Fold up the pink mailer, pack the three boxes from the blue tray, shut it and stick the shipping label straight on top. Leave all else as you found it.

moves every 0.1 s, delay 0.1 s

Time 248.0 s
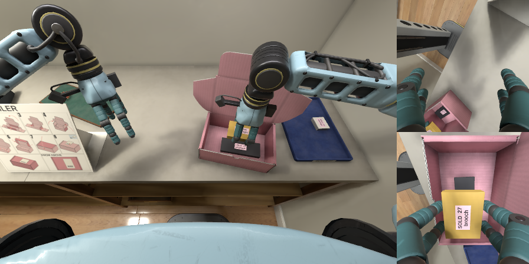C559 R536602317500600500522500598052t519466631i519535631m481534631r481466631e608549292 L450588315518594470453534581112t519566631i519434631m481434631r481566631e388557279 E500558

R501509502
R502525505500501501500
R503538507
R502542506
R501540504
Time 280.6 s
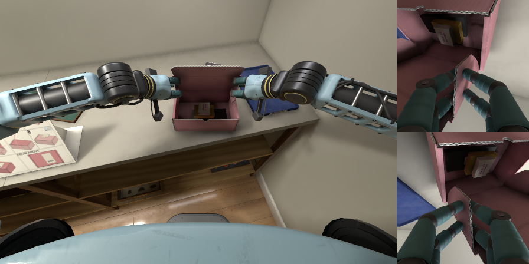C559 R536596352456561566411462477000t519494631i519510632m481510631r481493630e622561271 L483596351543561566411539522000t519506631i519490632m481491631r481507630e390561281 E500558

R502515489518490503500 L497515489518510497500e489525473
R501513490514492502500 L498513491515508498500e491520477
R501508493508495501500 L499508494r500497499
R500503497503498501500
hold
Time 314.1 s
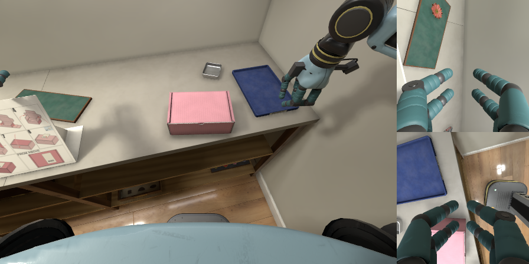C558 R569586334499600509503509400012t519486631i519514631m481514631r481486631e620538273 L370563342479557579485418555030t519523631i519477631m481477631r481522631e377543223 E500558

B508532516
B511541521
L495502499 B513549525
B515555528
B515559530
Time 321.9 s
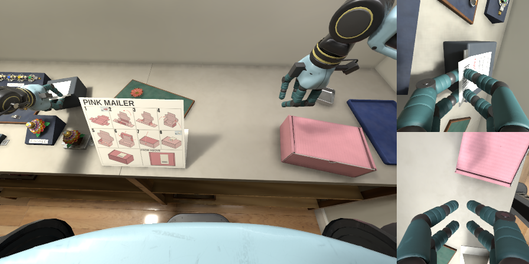C558 R570585334500600509503509400012t519486631i519514631m481514631r481486631e622538273 L365613362482570569482429568000t519508630i519494630m481494630r481508630e376553250 E500558

L502491492501500501500
L504486487503500501500
L505482484504500501500m500511494r500486493
L505480484505500501500
L505478484505500501500
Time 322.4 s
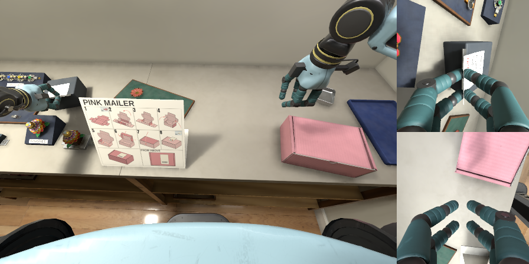C558 R570585334500600509503509400012t519486631i519514631m481514631r481486631e622538273 L366608358481568571483426565000t519507630i519495630m481496629r481507630e376550244 E500558

L505473481506500501500
L506467477506501502500
L507461474506501502500e503488466
L509458474506500501500e505489466
L514455478505500501500e505494469
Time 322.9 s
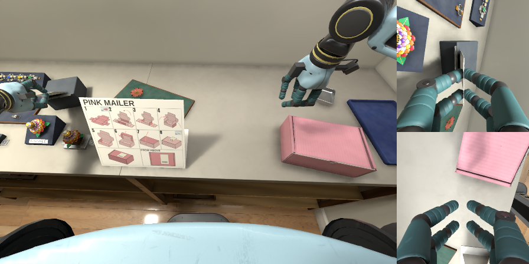C558 R570585334500600509503509400012t519486631i519514631m481514631r481486631e622538273 L369594349479560577485420558000t519507630i519495630m481496629r481507630e377544230 E500558

L520452484504500501500m500510496e505493478
L525449488503500501500e504494485
L528449490502500500500e503496491
L530447491502501500500e501501494
L528450492502501500500e500501499
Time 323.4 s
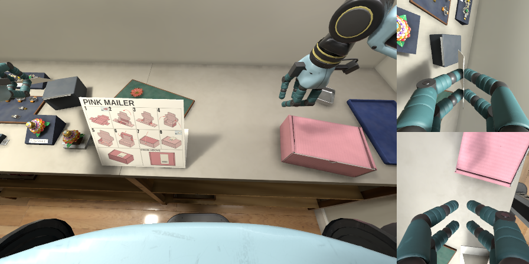C558 R570585334500600509503509400012t519486631i519514631m481514631r481486631e622538273 L378572342478556580486417554000t519507630i519495630m481495630r481507630e378542222 E500558

L520465494e499502500
L510483497e499501501
L503495499
hold
hold
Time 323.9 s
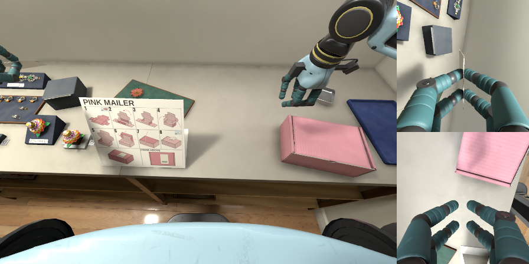C558 R570585334500600509503509400012t519486631i519514631m481514631r481486631e622538273 L384561341479555581486416553000t519507630i519495630m481495630r481507630e378542222 E500558

B500499500
B498493496
B494482489
B490470482
B487459476
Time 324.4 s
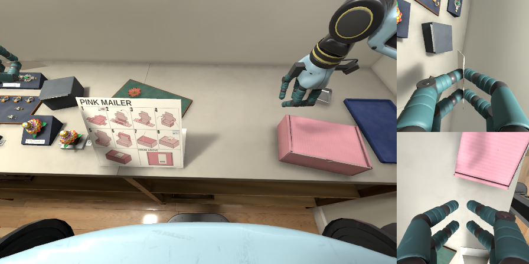C559 R571585334500600509503509400012t519486631i519514631m481514631r481486631e627538270 L385562340479555581486416553000t519507630i519495630m481495630r481507630e383542222 E500558

B484450471
B481443468
B480441466
B480441465
Lr500485493 B481444467
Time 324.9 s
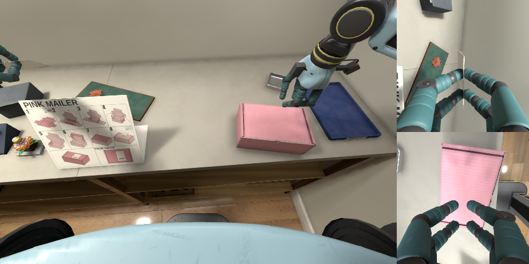C558 R570585334499600509503509400012t519486631i519514631m481514631r481486631e621538273 L384561340479555581486416553000t519507630i519495630m481495630r481507630e378542222 E500558

B483450471
B487459475
B490469481
B494480489
B498492496
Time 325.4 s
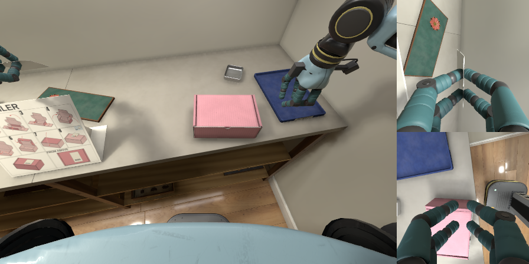C558 R569586334499600509503509400012t519486631i519514631m481514631r481486631e621538273 L384561341478555581486416553000t519507630i519495630m481495630r481507630e377542223 E500558

hold
hold
hold
hold
hold
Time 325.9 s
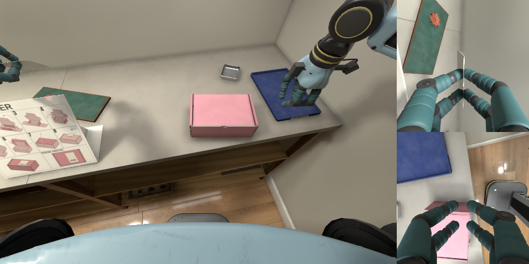C559 R570585334500600509503509400012t519486631i519514631m481514631r481486631e622538273 L385561341479555581486416553000t519507630i519495630m481495630r481507630e379542222 E500558

hold
hold
hold
hold
hold
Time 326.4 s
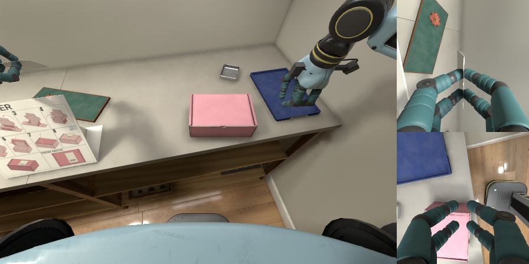C558 R570585334500600509503509400012t519486631i519514631m481514631r481486631e622538273 L384561341479555581486416553000t519507630i519495630m481495630r481507630e378542222 E500558

Rt500501500i500499500r500502500 L505499500
Rt500505500i500495500m500496500r500505500 L522499505500501500500
Rr500505500 L542499511501502500500i499511495r499485492
Rt500505500i500495500m500496500r500505500 L557500516501503500500
Rt500505500i500495500m500496500r500506500 L562500517501503500500
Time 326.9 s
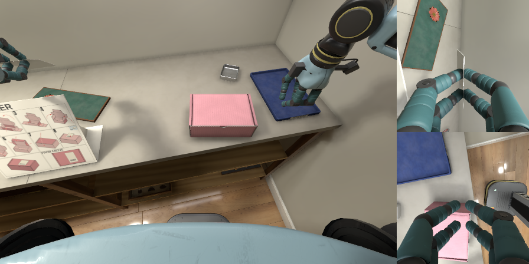C558 R570585334500600509503509400003t519490631i519510631m481511631r481490631e622538273 L394561344480554582487416553000t519507630i519495630m481495630r481507630e377544231 E500558

Rt500505500i500495500m500496500r500505500 L563500516501504500500
Rm500496501 L562500515502504500500
Rt500502499i500498499m500499500r500502499 L562502513502504500500
Rt500505498i500493497m500495498r500507497 L563503511
L563504510501503500500e518515563
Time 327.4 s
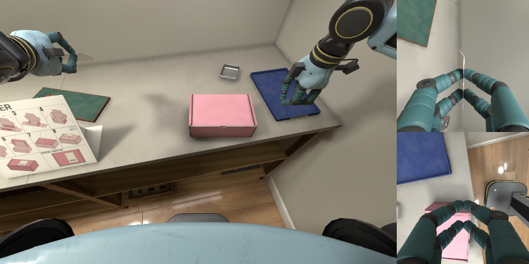C558 R570585334500600509503509400000t519494632i519507632m481508632r481494632e622538273 L422562351484553583490415552000t519507630i519495630m481495630r481507630e378550256 E500558

Ri500493497m500495497 L563504509501503500500e523514561
L563507503502504500500e526511554
Rm500495498 L562511496502504500500
L561514490
L561515488501503500500
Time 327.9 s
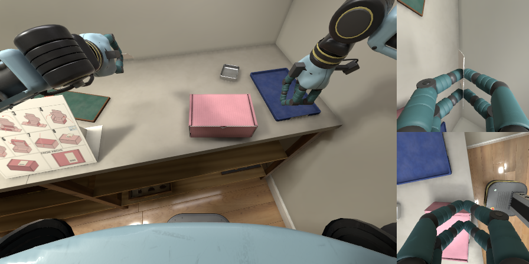C559 R570585334500600509503509400000t519495631i519507632m481508631r481495631e621538273 L453566352488551585493414550000t519507630i519495630m481495630r481507630e390556281 E500558

R499500502i500494497m500495498 L560516487501504500500e542511541
R497500506499500500500t500503498 L560516487501504500500e543499538
R494501513 L559518486501504500500e544485535
R491501520498501500500 L559519486501503500500e545478533
R490502525498501500500r500505498 L558520485501504500500t500492496i499512494m499512494r499486492e550474529
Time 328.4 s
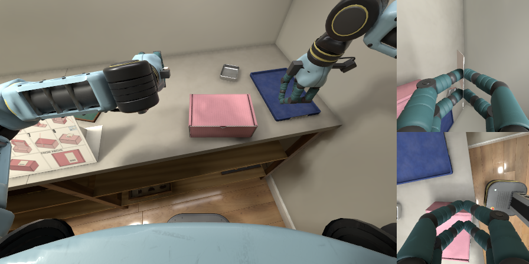C559 R568586337500600508503508400000t519494631i519507631m481508631r481495631e619537277 L478573347492549586495413549000t519506630i519494630m481494631r481506630e409554299 E500558

R489502526498501500500i500495498m500496498e488497516 L558520486e554473525
R489502526498500500500 L558520488501504500500e557473520
R489502526498500500500t500503499 L558520491e562471514
R488502526498500500500 L558521495500504500500m499513493r499487493e562473508
R488502526498501500500 L558521498500504500500e563477502
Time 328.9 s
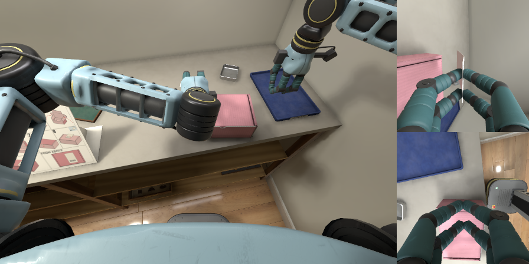C559 R564587349500600503502503400000t519494631i519507631m481508631r481495631e609535288 L505583343495547588498412547000t519506630i519494630m481494631r481505629e437542308 E500558

R488501526498501500500i500496498r500504498 L559520499500504499500e561490498
R489502525t500502498 L555519499500504499500
R492501517 L538513499500503499500
R495500507500500499500
Rm500496498
